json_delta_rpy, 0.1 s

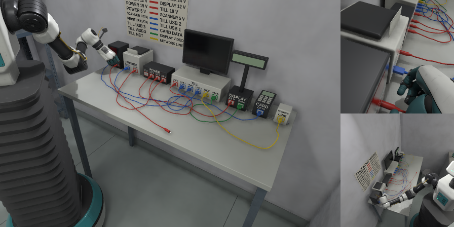R 459 -495 50, 32 -27 -91, -80 -59 -11, 15, tips 18 25 107, 18 67 108, 6 44 74, -10 41 66, -22 39 59. Base. Camera -1007 -383 695, 76 -27 -59, -31 -95 3

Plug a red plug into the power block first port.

{"arm": {"position": {"x": -5.9, "y": 1.2, "z": 3.6}, "rotation": {"roll": -0.3, "pitch": 1.9, "yaw": 3.2}, "grip": 0.14}}
